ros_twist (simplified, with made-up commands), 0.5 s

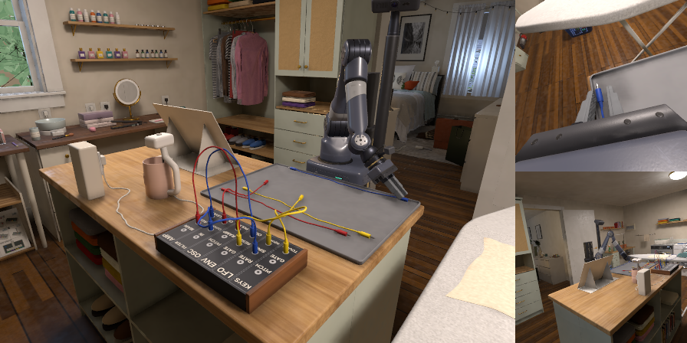R 333 400 31, 1 75 -66, 100 -2 0, 23. Base. Camera 1377 697 470, -69 -63 -34, -67 74 -1

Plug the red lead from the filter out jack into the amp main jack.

twist: {linear: {x: 0.020, y: 0.000, z: 0.000}, angular: {x: 0.00, y: 0.00, z: 0.00}}
gripper: {position: 0.023}
cmd_vel: {linear: {x: 0.000, y: 0.000}, angular: {z: 0.000}}
